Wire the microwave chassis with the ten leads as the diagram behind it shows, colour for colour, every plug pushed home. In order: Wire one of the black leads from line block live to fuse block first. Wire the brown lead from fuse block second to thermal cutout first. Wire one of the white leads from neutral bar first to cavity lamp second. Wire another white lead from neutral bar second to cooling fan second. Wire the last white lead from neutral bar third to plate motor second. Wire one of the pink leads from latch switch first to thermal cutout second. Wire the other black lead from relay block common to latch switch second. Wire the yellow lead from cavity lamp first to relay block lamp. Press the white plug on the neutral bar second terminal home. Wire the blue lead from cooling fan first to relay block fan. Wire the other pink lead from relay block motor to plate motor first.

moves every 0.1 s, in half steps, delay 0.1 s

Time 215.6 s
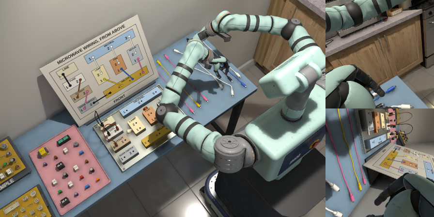C561 R513782494462578550420500440011t513523604i513556606m505537562e618756481 L545785447523590463415500447011t512478604i513444605m505463563e485766389

R466574533511472512500 L505562520503504501500
R466570533509472511500 L502558520501506502500
R467566530508474509500 L503556517501506502500
R471560526509478508500 L502550512
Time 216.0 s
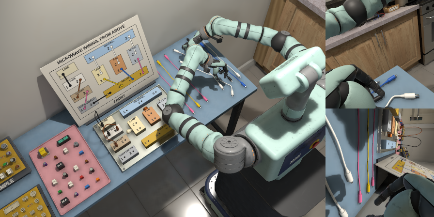C561 R504798502445571545436499424011t513523604i513556605m505537562e609768475 L546799452521590463413500451011t512478604i513444605m505463563e491772392

R475552521508482507500 L502546508501502502500
R479542516506488506500 L504542502
R484530509505492504500 L503536501502502499500
R495514498 L503518501
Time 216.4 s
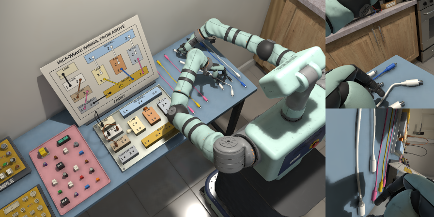C561 R498811509435565539447499415011t513523604i513556606m505537562e593770466 L546810455520590462412499453011t512478604i513444605m505463563e495777393

R500502491
L503498498501500502500
R506494494
R506494494500500500500
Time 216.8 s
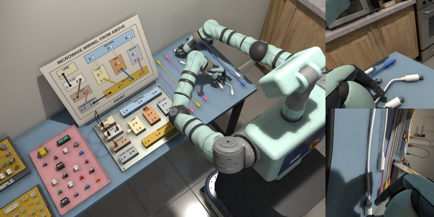C561 R497813509434565539449500414011t513523604i513556606m505537562e585765463 L547813455520591462412500453011t512478604i513444605m505463563e497778393

hold
hold
hold
hold
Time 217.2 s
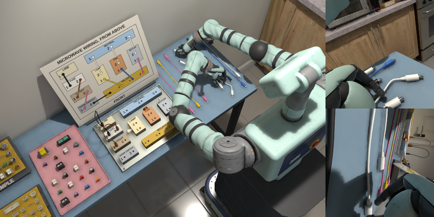C561 R497813509434565539449500414011t513523604i513556606m505537562e585765463 L547813455520591462412500453011t512478604i513444605m505463563e497778393

R509474492 L498474501
R518452487500502500500 L497450502
R528442477498508497500 L500442496500498500500
R532436471495516496500 L499438489500496500500
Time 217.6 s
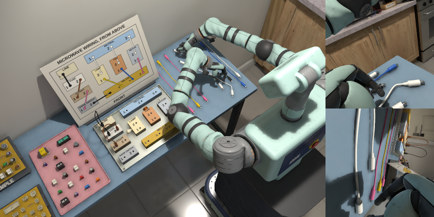C561 R499807508436565540447500415011t513523604i513556606m505537562e594770467 L546806455519591463412500453011t512478604i513444605m505463563e495775394

R532434468493520495500e567482538 L498436485500496500500
R533432465492522493500 L496436481500496500500
R534428462491526492500 L497434479499494498500
R535426460490528490500 L498432476499494498500e478476494
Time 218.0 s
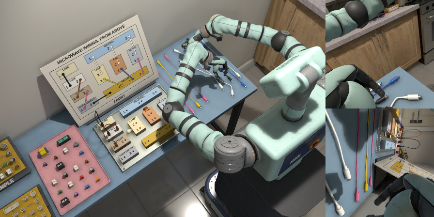C561 R506793501446570547433499425011t513523604i513556605m505537562e611767476 L546793452521591464414500450011t512478604i513444605m505463563e490769392

R537424460489530488500 L499432473499494498500e480474493
R539424459489532488500 L499432473500494500500e479468491
R539422459489532488500 L497432474500494500500e480464493
R539424459489532488500 L499434473497494499500
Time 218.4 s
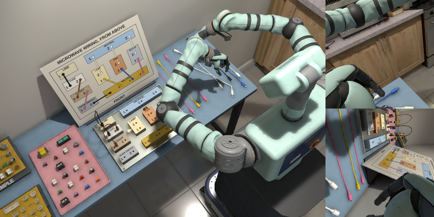C561 R515777493464578552418500443011t513523604i513556606m505537562e620753481 L545778447522591465416500445011t512478604i513444605m505463563e485763390

R537424460489532488500 L499432473497494499500
R535428464490530490500 L498436476500494500500
R522454478494518494500 L498460485
R508482491498506497500
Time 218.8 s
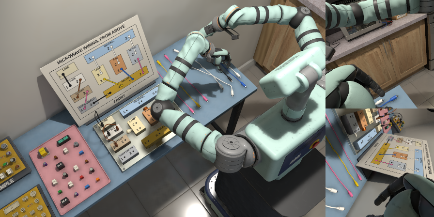C561 R523762486481583552407503463011t513523604i513556606m505537562e623738482 L545765442524591466419500442011t512478604i513444605m505463563e480754388

R502494499499502498500
L502498499
L505500497500502500500
L517522493505514502500
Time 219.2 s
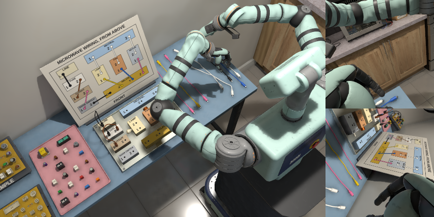C561 R523762486483584552407504464011t513523604i513556606m505537562e623736482 L545764442524591466419499442011t512478604i513444605m505463563e480753388

L529546490511528503500
L536556491514534504500
L537556493514534504500
L536556491514534504500
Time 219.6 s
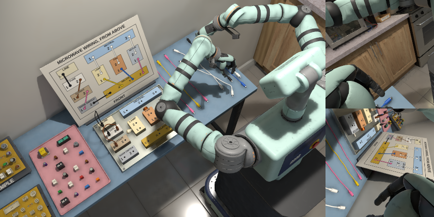C561 R523762485483584552407504464011t513523604i513556606m505537562e623736482 L551775441515594469408502460011t512478604i513444605m505463563e484759390

L536556491514534504500
L535556492514532504500
L530558492514530504500e536544512
L524560498512528505500e536544507
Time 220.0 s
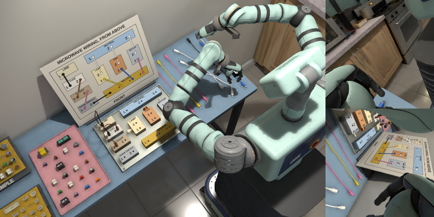C561 R523762485483584552407504464011t513523604i513556606m505537562e623736482 L558788440505597476401502485011t512478604i513444605m505463563e491768394

L518564504511524503500
L503572514508516502500
L490572519504508502500
L491544512503504501500
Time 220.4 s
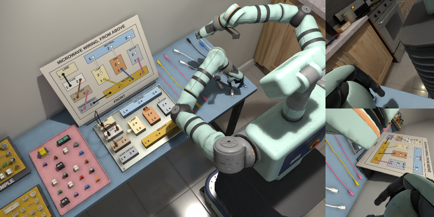C561 R523762485483584552407504464011t513523604i513556606m505537562e623736482 L560804442500598481400500501011t512478604i513444605m505463563e498777394

L497512502
hold
hold
hold
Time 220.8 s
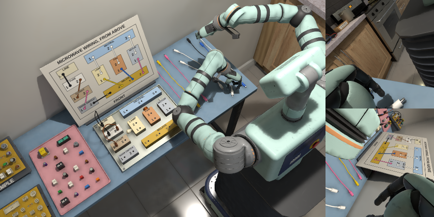C561 R523762485483584552407504464011t513523604i513556606m505537562e623736482 L560808444500598482400500502011t512478604i513444605m505463563e500780394

hold
L499496498
hold
L499496498
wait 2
L499516498500494500500
L499536498500490500500
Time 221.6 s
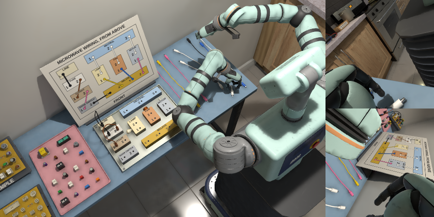C561 R523762485483584552407504464011t513523604i513556606m505537562e623736482 L559808444500598482400500502011t512478604i513444605m505463563e500780394

L501534497
L501524497500496500500
L501512497
hold
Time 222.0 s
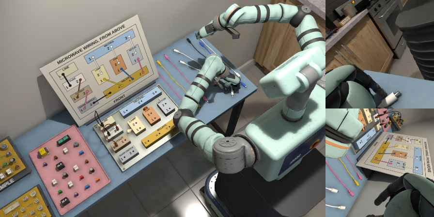C561 R523762485483584552407504464011t513523604i513556606m505537562e623736482 L559815444501598482400500496011t512478604i513444605m505463563e501784391

hold
Lt500495500i500505500
hold
Lt500495500i500505500
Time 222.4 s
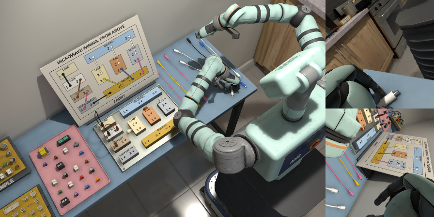C561 R523762485483584552407504464011t513523604i513556606m505537562e623736482 L559816444501598482400500496009t513476605i513446605m505463563e501784391

Lt500495500i501505500
Lt500495500i501505500
Lt500495500i501505500
Lt500497499i500502499
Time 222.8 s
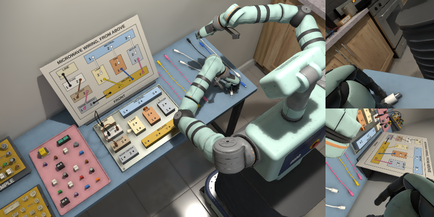C561 R523762485483584552407504464011t513523604i513556606m505537562e623736482 L559815444501598482400500496003t513472605i513450606m505463563e501784391

Lt501493498i501506498m500500499
Lt501489496i501510496m500500497
Lt501489496i502511496
Lt501488496i502511496m500500497
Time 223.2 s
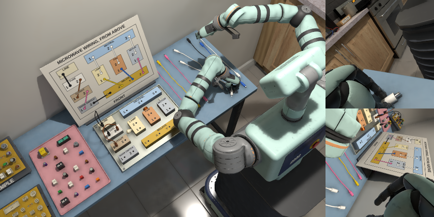C561 R523762485483584552407504464011t513523604i513556606m505537562e623736482 L559816444501598482400500496001t513471605i513451605m505463561e501784391

Li502511496m500500497
Lt500491497i501510497
Lt500494498i500506498m500500497
Lt500495499
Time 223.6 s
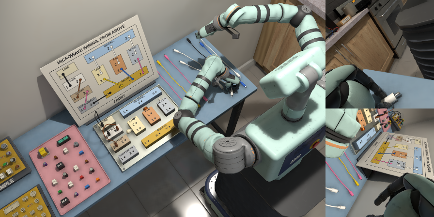C561 R523762485483584552407504464011t513523604i513556606m505537562e623736482 L559816444501598482400500496001t513471604i513451605m505463558e501785391

L499492498i501505498m500500498
L499482498
L501476497
L501472497
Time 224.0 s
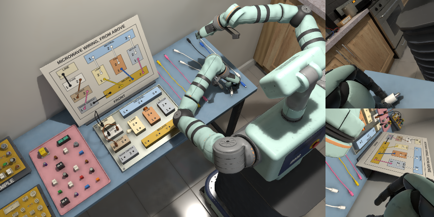C561 R523762486483584552407504464011t513523604i513556606m505537562e623736482 L559814444501598482400500496002t513471605i513451605m505463556e500784392

L500478496
L501488497
hold
hold
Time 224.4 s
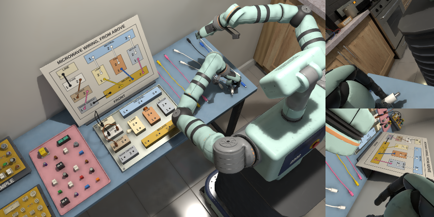C561 R523762485483584552407504464011t513523604i513556605m505537562e623736482 L559810444501598482400500496002t513471605i513451605m505463555e499781392

hold
R486524496498484501500t500503499i500497499
R473552497497470499500t501507498i501492498m500500498
R469562497497466499500t500503499i500497499m500500499 L499498498
R469562497496464500500t500506499i501494499m500500498
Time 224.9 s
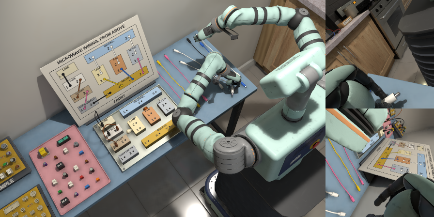C561 R520768485478585548412503454007t513525604i513553605m505537562e621741482 L559810444501598482400500496002t513471605i513451605m505463555e499781393

R469560497496464500500t500510497i501491497m500500497
R470560496498464501500t501511497i502489496
R469562499498466501500t500493502i499507502m500500502
R469564502498470501500t499490503m500500502
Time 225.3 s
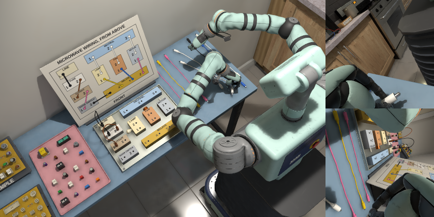C561 R513782485466586538428502431000t513534601i514544602m506537559e615753480 L559810444501598482400500496002t513471605i513451605m505463555e499781393

R471564505498472501500
R473568509500474500500m500500502
R472570516500484500500
R475570521500492500500
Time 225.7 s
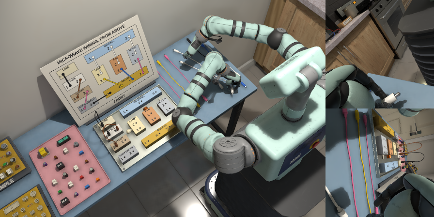C561 R506798487459587527445500417008t513525604i513554605m506537561e604763475 L559810444501598482400500496002t513471605i513451605m505463555e499781393

R487542514
R498512504
hold
hold
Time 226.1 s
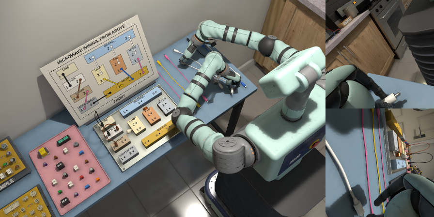C561 R502808490458587525448499415008t512524604i513554605m506537563e597766470 L559810444501598482400500496002t513471605i513451605m505463555e499781393

hold
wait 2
R502496499
hold
hold
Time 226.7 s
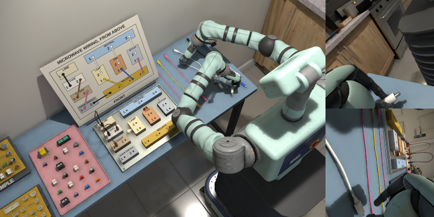C561 R502808490458587526448500415008t512524604i513554605m506537563e597766470 L559810444501598482400500496002t513471605i513451605m505463555e499781393

R504516495500496500500
R506536494500492500500
R504534495 Lt502494498m500500501
R504524495
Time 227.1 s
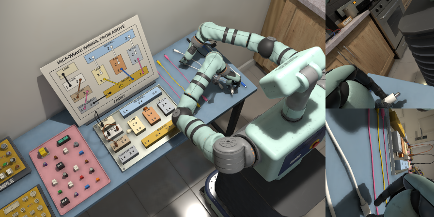C561 R502813490457587524450500413008t512524604i513554605m506537563e596768469 L559810444501598482400500496002t513471605i513451605m505463555e499781393

R504510495500498500500
R503504498502498499500i500501500
Rt501500500
hold
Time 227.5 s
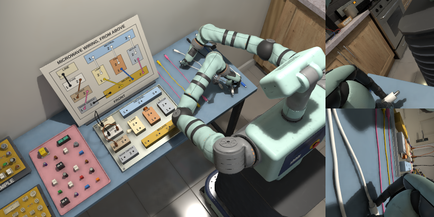C561 R503815490456587524452500412008t512524604i513554605m506537563e595770468 L559810444501598482400500496001t514471604i513451605m506463556e499781393

Rt501503500i500499500
Rt501505500i500497500 Lt500495499
hold
Rt501505500i501496500
R502504499t501505500i501495500
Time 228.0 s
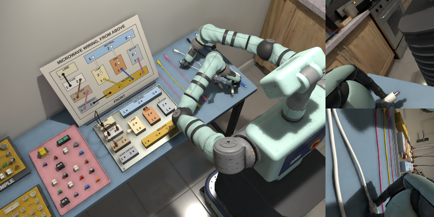C561 R503815490456587524452500412005t512527604i513553605m506537563e595770468 L559810444501598482400500496002t514471605i513451605m506463556e499781393

hold
Rt501501500i501494500
Rt501503499i501496499m500500499
Rt501507497i501492497m500500497
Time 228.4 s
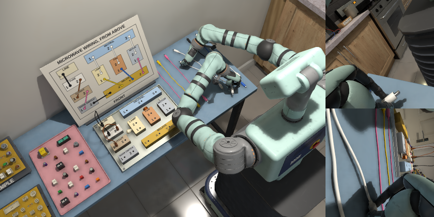C561 R503815489456587524452500412002t512530605i513552606m506537563e595770468 L559810444501598482400500496002t514471605i513451605m506463556e499781393

Rt501511496i502489495
Rm500500497 Lt499494498
Ri502488496m500500497
hold
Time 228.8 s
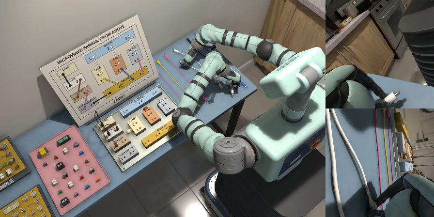C561 R502815489456587524452500412000t513532604i513551605m506537560e595770468 L559810444501598482400500496002t514471605i513451605m506463556e499781393

Rm500500497
hold
R503502501
R503494501m500500498
